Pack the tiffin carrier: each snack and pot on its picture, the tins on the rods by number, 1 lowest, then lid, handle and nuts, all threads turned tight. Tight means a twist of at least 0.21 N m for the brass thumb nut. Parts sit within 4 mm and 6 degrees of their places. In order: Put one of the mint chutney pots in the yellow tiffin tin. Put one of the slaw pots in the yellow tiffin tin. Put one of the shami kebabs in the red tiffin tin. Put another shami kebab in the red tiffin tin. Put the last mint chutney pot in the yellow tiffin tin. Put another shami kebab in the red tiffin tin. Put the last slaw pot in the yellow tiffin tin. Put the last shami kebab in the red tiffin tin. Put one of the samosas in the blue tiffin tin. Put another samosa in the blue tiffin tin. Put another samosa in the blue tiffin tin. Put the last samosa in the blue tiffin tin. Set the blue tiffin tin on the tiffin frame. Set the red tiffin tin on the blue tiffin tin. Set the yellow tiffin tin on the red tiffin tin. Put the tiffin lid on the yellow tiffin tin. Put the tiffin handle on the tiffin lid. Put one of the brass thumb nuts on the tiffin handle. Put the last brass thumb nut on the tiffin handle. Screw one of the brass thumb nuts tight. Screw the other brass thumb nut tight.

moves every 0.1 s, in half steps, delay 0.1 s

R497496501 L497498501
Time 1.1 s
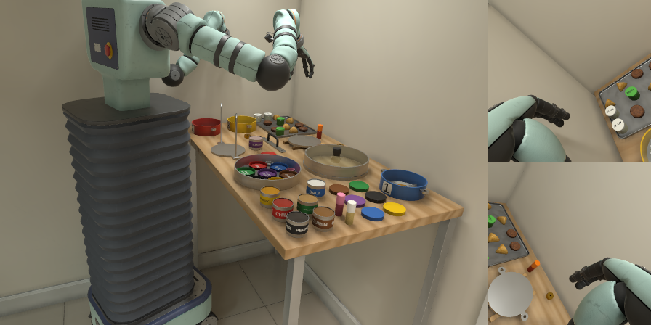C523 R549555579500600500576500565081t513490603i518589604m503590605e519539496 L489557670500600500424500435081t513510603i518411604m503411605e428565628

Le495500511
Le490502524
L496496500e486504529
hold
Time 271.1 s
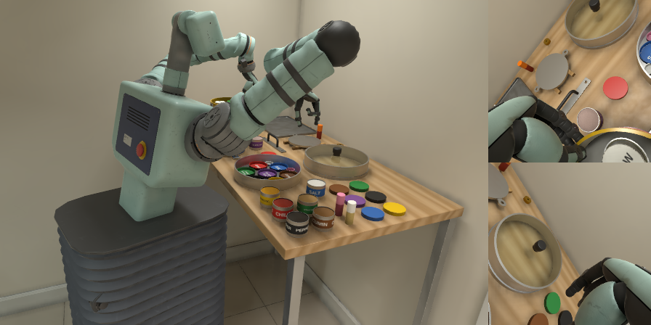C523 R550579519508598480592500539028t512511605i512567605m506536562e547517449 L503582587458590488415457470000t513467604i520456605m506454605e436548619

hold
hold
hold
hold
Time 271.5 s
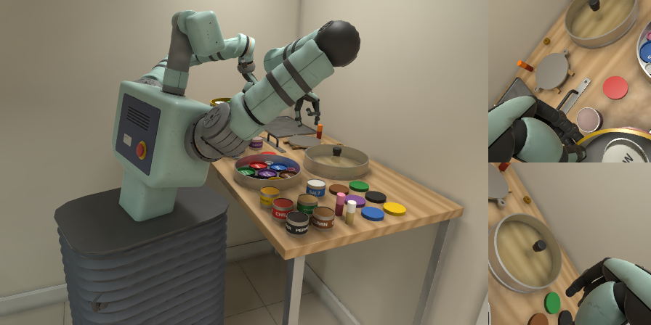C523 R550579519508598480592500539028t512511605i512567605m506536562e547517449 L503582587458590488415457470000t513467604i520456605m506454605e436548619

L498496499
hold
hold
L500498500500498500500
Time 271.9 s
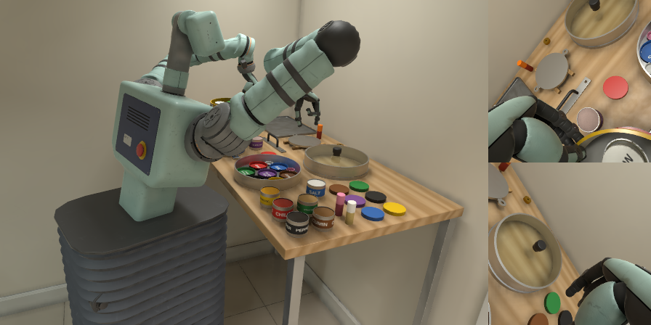C523 R550579519508598480592500539028t512511605i512567605m506536562e547517449 L503582587458590488415457470000t513467604i520456605m506454605e436548619

L500500500501496498500
L498504499
L498510499
L498520499
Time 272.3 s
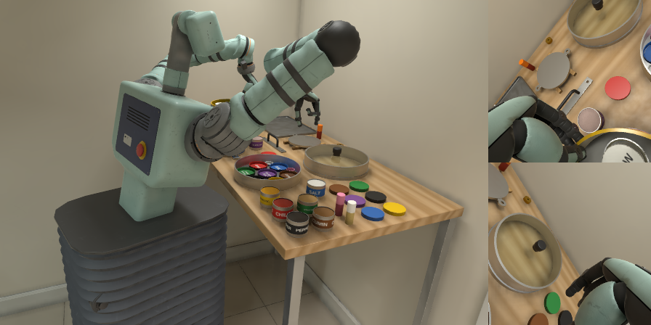C523 R550579519508598480592500539028t512511605i512567605m506536562e547517449 L503583588460591488415458468000t513467604i520456605m506454605e436549619

L499526497
L498534496
L498536499
L498528499
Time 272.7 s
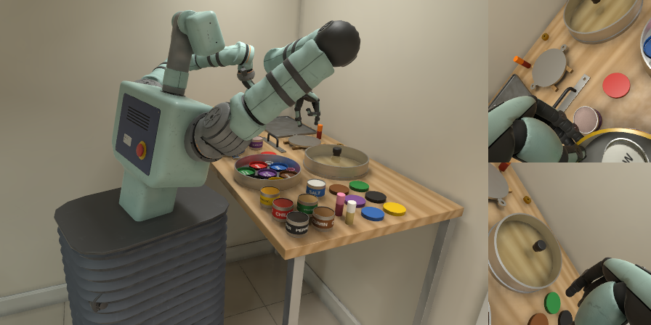C523 R550579519508598480592500539028t512511605i512567605m506536562e547517449 L503590587460591488415458468000t513467604i520456605m506454605e436552620

L498516499
hold
hold
hold
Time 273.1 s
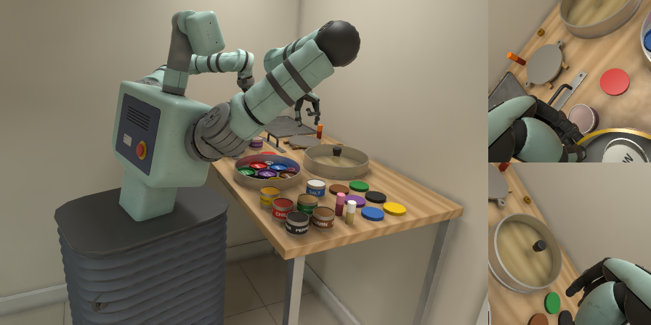C523 R550579519508598480592500539028t512511605i512567605m506536562e547517449 L503595588460591488415458468000t513467604i520456605m506454605e435555621

L498498499500500500500t501491497i499503499m499504498
Lt500499500i500501500m500501500
Lt500501500i500499500m500499500
Lt500501500i500498500m500498500
Lt500502500i500498500m500497500
Lt500502500i500497500m500496500
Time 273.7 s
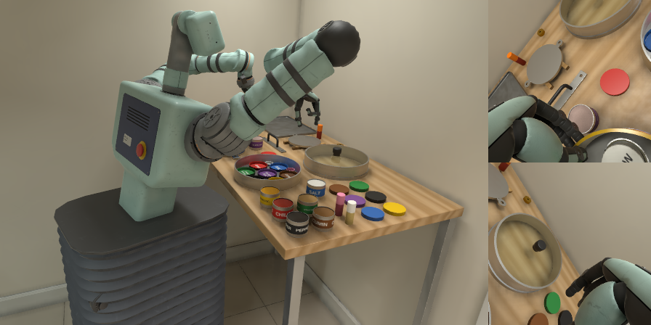C523 R550579519508598480592500539028t512511605i512567605m506536562e547517449 L503595588460591488415458468003t513469605i520454605m506453605e435555621

Lt500503500i500497500m500496500
Li500497500m500496500
Lm500498500
Li500498501
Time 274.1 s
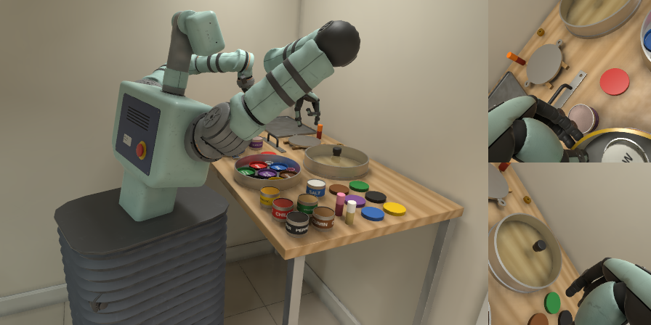C523 R550579519508598480592500539028t512511605i512567605m506536562e547517449 L503595588460591488415458468010t513472605i520450605m506449605e435555621

L499488497
L499470497i500499500
L506450501e514482492
L517430506e521476489
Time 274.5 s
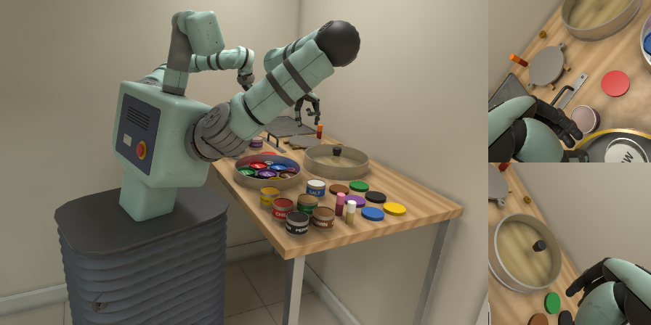C523 R550579519508598480592500539028t512511605i512567605m506536562e547517449 L503591588460591488415458468011t513472605i520449605m506448605e436554620

L522432509
L521452508
L516474505
L506488501
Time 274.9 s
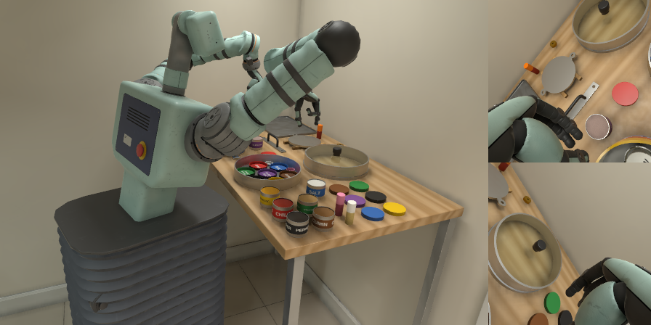C523 R550579519508598480592500539028t512511605i512567605m506536562e547517449 L508579590460591488415458468011t513472605i520449605m506448605e440548618

hold
hold
hold
hold
Le497476493
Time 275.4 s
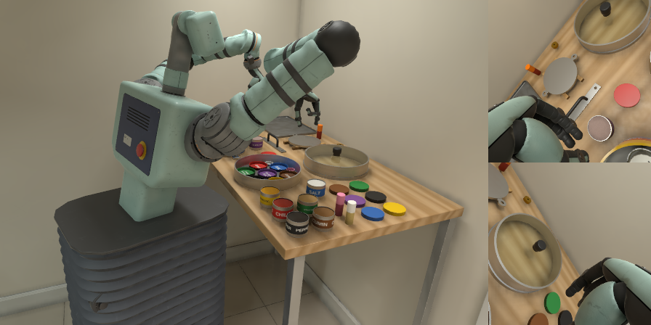C523 R550579519508598480592500539028t512511605i512567605m506536562e547517449 L508579590460591488415458468011t513472605i520449605m506448605e440548617

Le488452485
Le482434479
Le483440478
Le490444475
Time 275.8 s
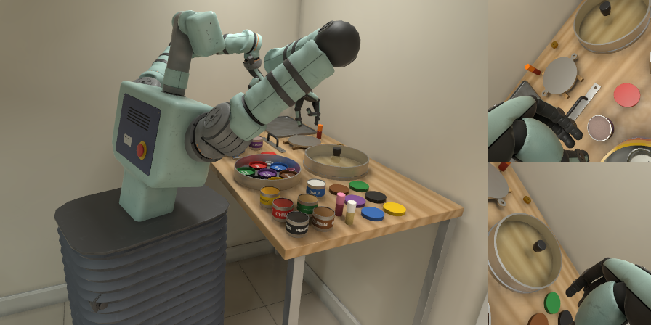C523 R550579519508598480592500539028t512511605i512567605m506536562e547517449 L509579590459591488415458468011t513472605i520449605m506448605e438539615

Le491448473
Le495450471
L499498497e497450467
Le500458469
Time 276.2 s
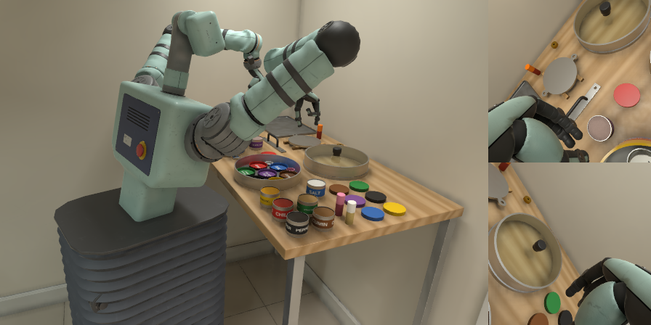C523 R550579519508598480592500539028t512511605i512567605m506536562e547517449 L509579590460591488415458468011t513472605i520449605m506448605e435527609

L498496499
hold
hold
hold
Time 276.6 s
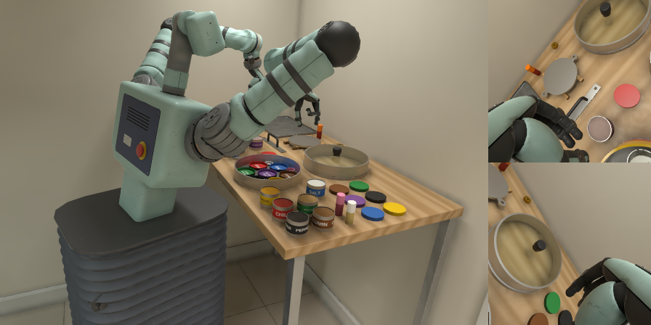C523 R550579519508598480592500539028t512511605i512567605m506536562e547517449 L509579590460591488415458468011t513472605i520449605m506448605e434521605

Rt500499500i501503500m500500502
Rt500494501i502509501m499502514
Rt500486500i504514501m498513531
Rt500482499i505515500m499540539
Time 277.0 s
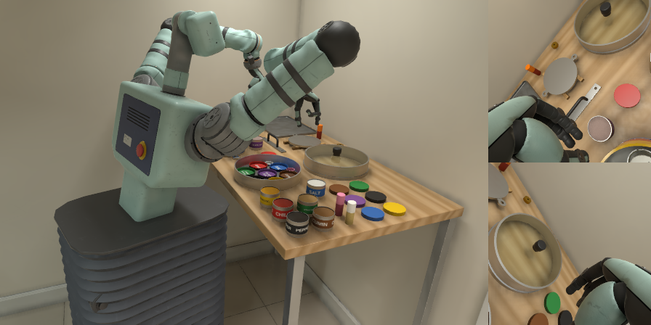C523 R550579519508598480592500539035t512507605i514573606m505536570e547517449 L509579590460591488415458468011t513472605i520449605m506448605e434521605

Rt500485498i505513498m501550529
Ri504508498m502537512
Rm501521501
hold
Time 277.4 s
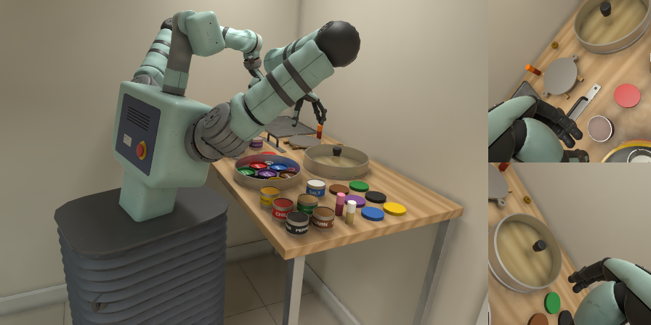C523 R550579519508598480592500539081t512491604i519588605m505584606e547517449 L509579590460591488415458468011t513472605i520449605m506448605e434522605

hold
R503504514502500501500t500504501i500499500m500499500 L509506508500498496500t500501500i500499500
R510514532506500501500t500510501i500493501m500492500 L526518519501498491500t500507500i500493500m500494500
R518526558510500504500t500515501i500488501m500488500 L545534533500496486500t500510500i500490500m500491500
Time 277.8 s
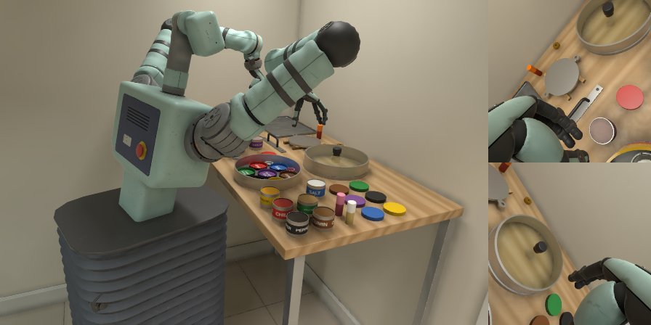C523 R551580521507598481592500539081t512492604i520587605m505588605e548517450 L510580591462592488414460467012t513473605i520448605m506448605e434522606

R525536577513500506500t500512500i500491500m500488500 L561546546500496481500
R529542589516500505500t500510500m500488500 L571552552499496478500e538540514
R530542592516500505500t500511500i500494499m500488500 L573552553498496477500
R528542591516500505500t500512500i500491499m500488500 L573552553499496476500
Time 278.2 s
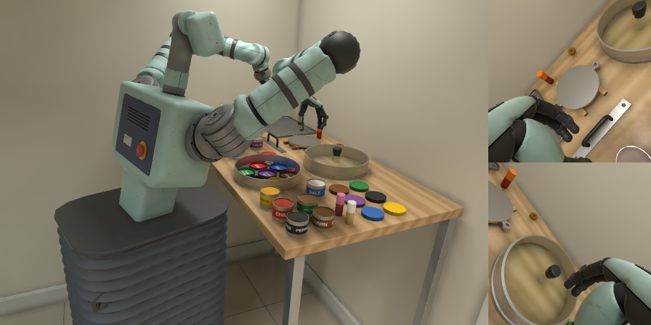C523 R557589539503599490592501539055t512507605i520575606m505573605e552522462 L525591602475596486411471465030t513482605i520439605m506440605e441529609

R528542591517500503500t500505500i500490500m500493500 L571554552502496475500
R528542591518500504500t500503500i500490500m500495500 L571554552502496475500
R528542591518500504500t500503500i500495500m500497500 L571554552499496476500
R531546590517498506500t500500499i500499500m500499500 L571554549499496476500
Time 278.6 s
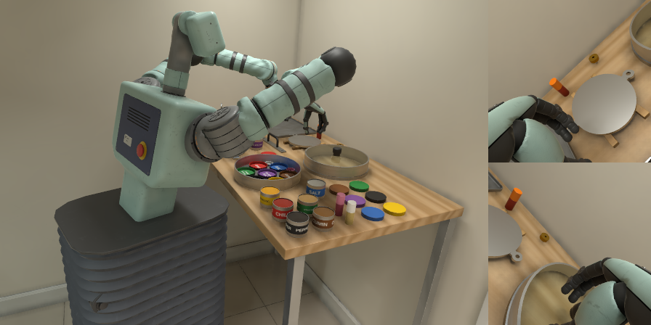C523 R563599560499600501592501539036t512515605i520564606m505563605e555532477 L542604614492598485408486462031t513482605i520439605m506439605e450541612

R529546589517498506500t501505499i500498499m500497499 L564552545499496478500
R528548584517500503500t500501500i500498500m500499500 L546538531501498484500e538550493
R523546573515500502500t500503500m500498500 L528522520503498488500
R516532553511500502500t500504500i500498500m500498500 L512508507
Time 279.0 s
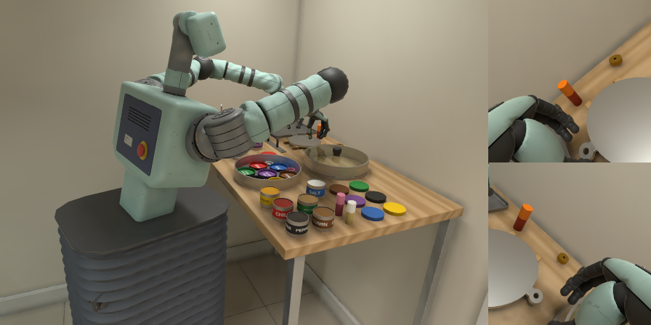C523 R569609578495599510592501539031t513518604i520562605m505561605e556545491 L554613622504599483408497461031t513482605i520439605m506439605e458554612

R510520532509500501500t500499500i501500500m501500500
R503508514
R501500503i500501500m500501500 L499496497
hold
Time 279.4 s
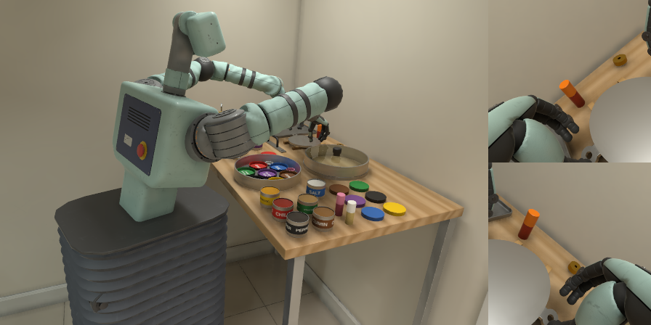C523 R572615586493599516592500539030t513518604i520561605m506561605e555552497 L556615624507599485408500460031t513482605i520439605m506439605e459555611

hold
R498514496 L498514496498502499500
R499532494 L498532496
R499534497e498520511 L499534497
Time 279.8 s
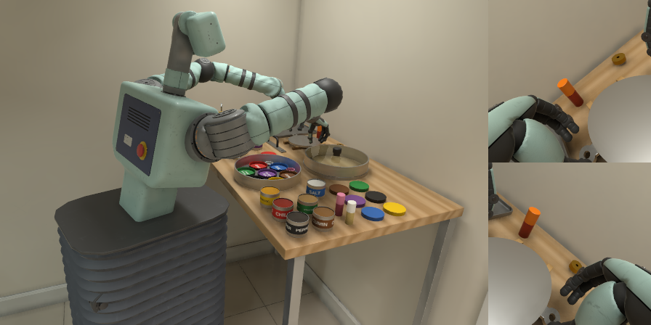C523 R572617586494599516592500539031t513517604i520561605m505561605e555553497 L556617624507598484408500461031t513482605i520439605m506439605e460557612

R499526497 L499526497
R498512496 L498514496
hold
hold
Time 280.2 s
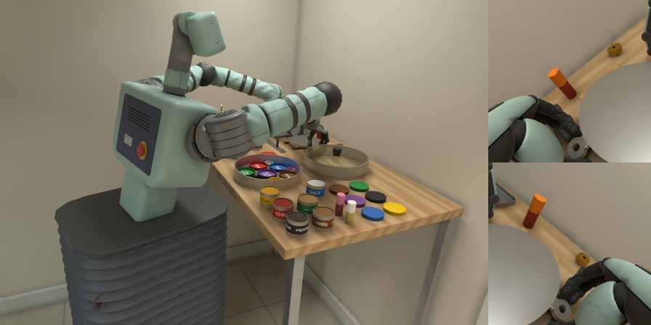C523 R572623586494598516592500539031t513517604i520561605m505561605e555556498 L556623624507598484408500461031t513482605i520439605m506439605e460560612

L497496498
Rt500503500i500497500m500498500 L497496498t500496500i500502500m500503500
Rt500505500i500495500m500495500 Lt500494500i500504500m500506500
Li500504500
Rt500504500i500495500m500495500 Lt500495500i500504500m500506500
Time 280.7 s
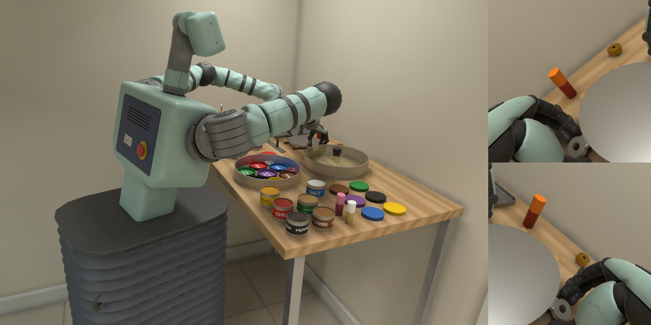C523 R572623586494598516592500539027t513519604i520559605m505559605e555556498 L556623624507598484408500461026t513480605i520440605m506442606e460560612

Rt500504500i500495500m500495500 Lt500496500i500504500m500506500
Rt500504500i500495500m500495500 Lt500496500i500504500m500506500
Rt500504500i500495500m500495500 Lt500501499i500504500m500500499
R499498497t500501500i500499500m500499500 Lt500501499i500504500
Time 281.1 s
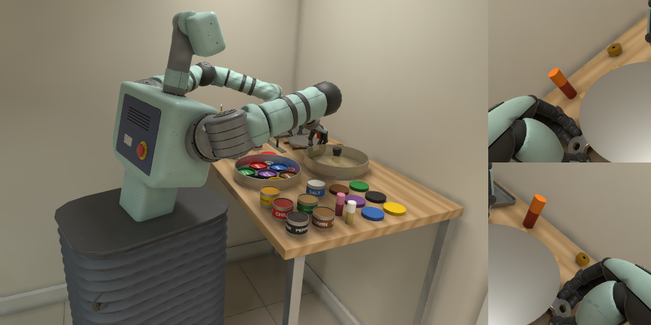C523 R572623586494598516592500539018t513523604i520554605m505554605e555556498 L556623624507598484408500461018t513476605i520445605m506447606e460560612

Rt500505499i500498499m500498499 Li500505500
Rt501510497i499497498m500497498 Lt500498500i499500500m499502500
Lt500493499i499501499m499504499
Rt501511497i499495499m500495498
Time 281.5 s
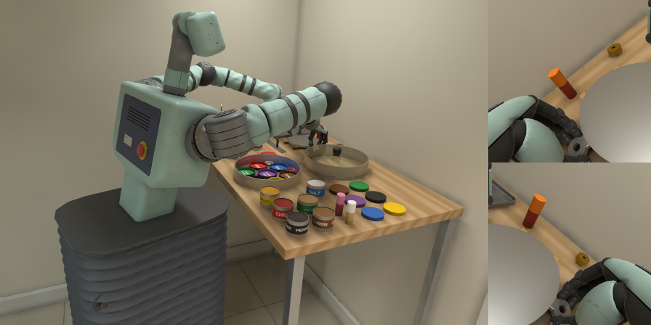C523 R572623586494598516592500539016t513524605i520552605m505552605e555556498 L556623624507598484408500461018t513478604i520448606m506447605e460560612

Rt501509498 Lm500502499
Li500502499m500503499
R498494499 L498494496t501494499
R498486499 L498486496i500503500
R495474497 L495474497t501493499m500504499
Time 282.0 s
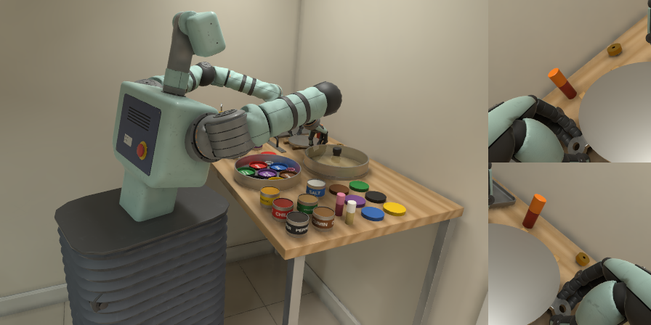C523 R572623586494598516592500539015t513525604i520552605m505552605e555556498 L556623624507598484408500461016t513476604i520447605m505448605e460560612

R487460494 L487458494t500493498i500504499
R476446492 L475446491t500492498m500505498
R458436488 L457436490
R442430487 L442430487e445452513
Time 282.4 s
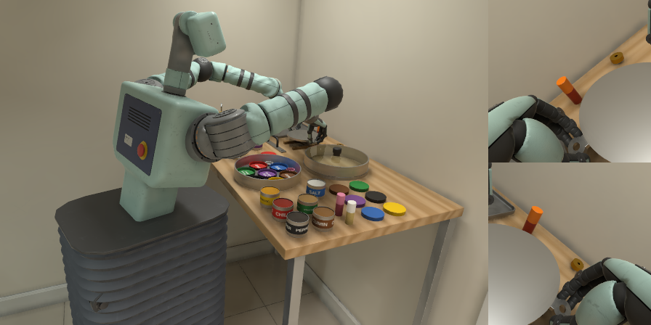C523 R570617586494598516592500539015t513524605i520552605m505552605e555551497 L554616623507598484408500461015t513476605i520448605m505448605e456555613

R436426486 L436428486t501491497i499504499e441450510
R434426485e492476497 L434426485t501490497m500505498e439456507
R434428485e475450498 L432426484e437462506
R436428486 L434426485e434468503
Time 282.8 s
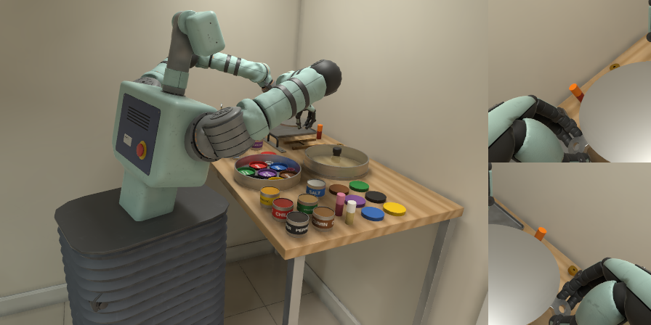C523 R556599583494598516592499539015t513524605i520552605m505552605e552541494 L540600620508598484408501461015t513476604i520448605m505448605e442543615

R436426486 L433426486e439470499
R436430486 L436430486
R445440487 L445438487
R457450490 L457448490
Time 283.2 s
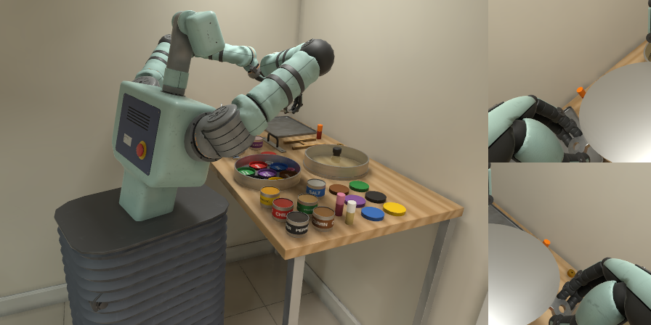C523 R542584580494598516592499539015t513524605i520552605m505552605e545527493 L526585618508598484408501461015t513476604i520448605m506448605e427536615

R472464492 L470462491
R483476494 L481476493
R492486495 L492486495
R498494496
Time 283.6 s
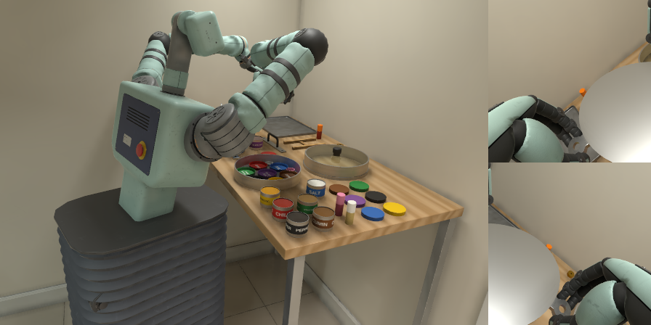C523 R535577579494598516592500539015t513524605i520552605m505552605e541522492 L519577616507598484408500461015t513476604i520448605m506448605e420534615

hold
hold
hold
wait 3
B496501500
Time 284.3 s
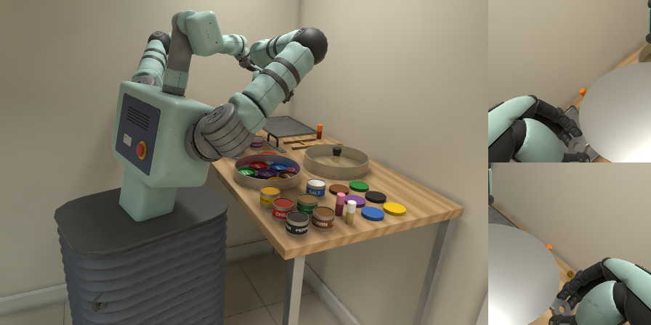C523 R534576579494598516592500539015t513524605i520552605m505552605e541522492 L518576616507598484408500461015t513476604i520448605m506448605e419534615

B485504500
B470508500
B457511500
B452513500
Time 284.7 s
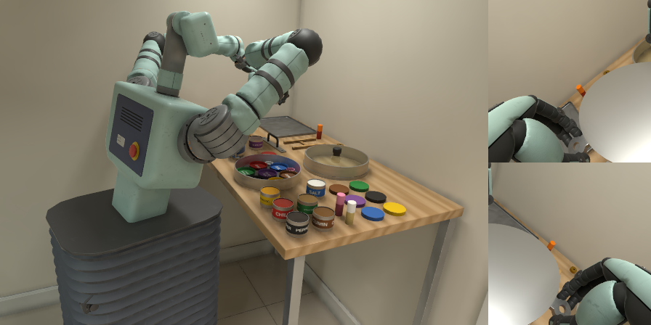C523 R527577576493598516592500539015t513524605i520552605m505552605e534521489 L511577613506598483408499461015t513476604i520448605m506448605e412534612

B453513500
B461510500
B475507500
B490503500
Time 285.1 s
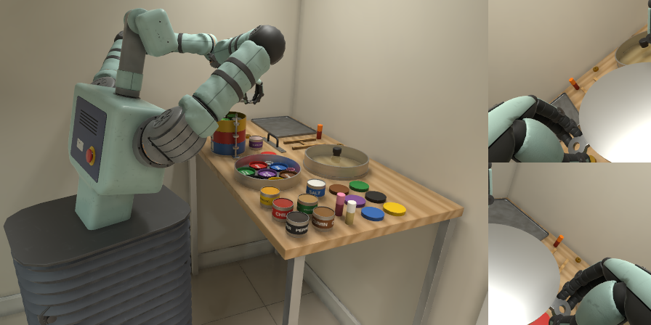C523 R506575567494599516592499539015t513524605i520552605m505552605e515522481 L490575604508598484408501461015t513476604i520448605m506448605e394534604

hold
hold
hold
hold
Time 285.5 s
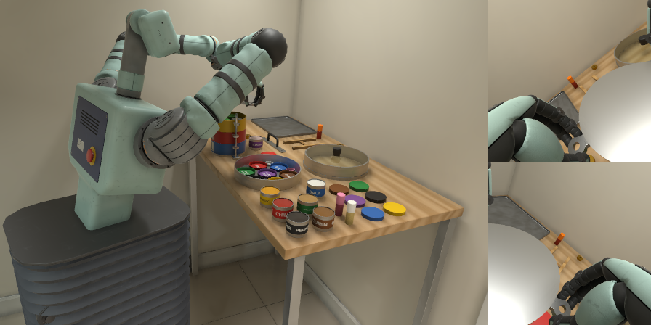C523 R508577568493598516592500539015t513524605i520552605m505552605e513522480 L492577605507598483408499461015t513476604i520448605m506448605e392534603

hold
hold
hold
hold
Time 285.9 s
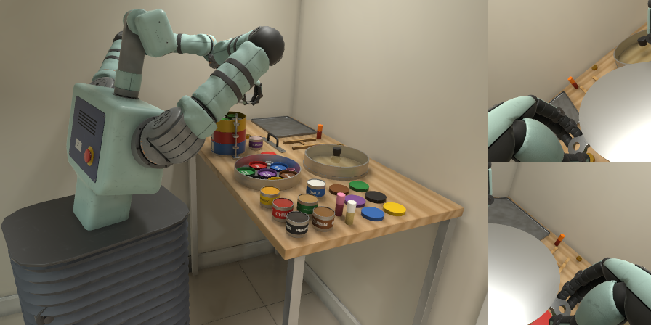C523 R506576567494598516592500539015t513524605i520552605m505552605e513522480 L490576604507598484408500461015t513476604i520448605m506448605e392534603

L500496496
R496496495 L496494495
R488496493 L488496493
R481496488 L481498488
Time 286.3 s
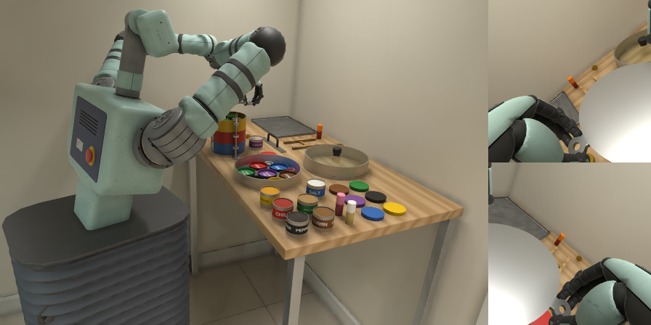C523 R506576567494598516592500539015t513524605i520552605m505552605e513522480 L490576604507598484408500461015t513476604i520448605m506448605e392534603

R470498484 L472498485
R462502481501500498500 L462502481501500498500
R458510481499502497500t500510497m500496499 L458508481499502497500
R462514481 L464514482
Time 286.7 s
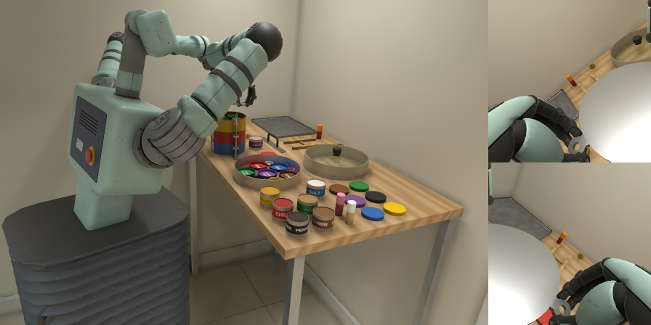C523 R501577564494598517592499539015t513524605i520552605m505552605e511519480 L485577601508598484408501461015t513476604i520448605m506448605e385535603

R477514488500500500500 L479516489
R492512495 L493512493
L499506494
R500500496 L499500497
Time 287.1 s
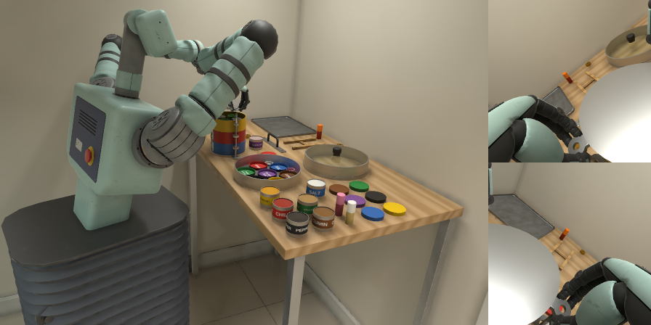C523 R495581562495599516592498538015t512525604i520552606m506552606e509518481 L480581599508598483408501462015t513476604i520448605m506448605e380537603

hold
hold
hold
hold
